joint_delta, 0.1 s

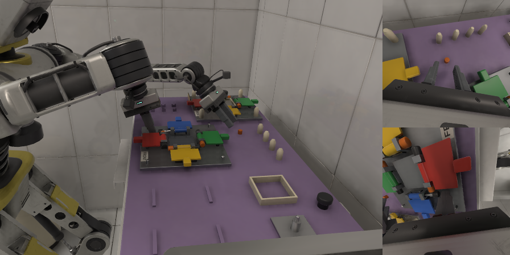R joints 108 -4 -104 99 88 -76 14, 373 97 44, 31 0 -95, -95 0 -31, 0. L joints 70 35 -65 83 -119 57 15, 640 125 51, 61 -35 -71, -50 -87 0, 36. Torso joints 331. Base. Camera 378 -732 461, 13 89 -44, 99 -13 3

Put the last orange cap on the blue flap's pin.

R498503499493500501491500 L497484496474497489491490 B500500500
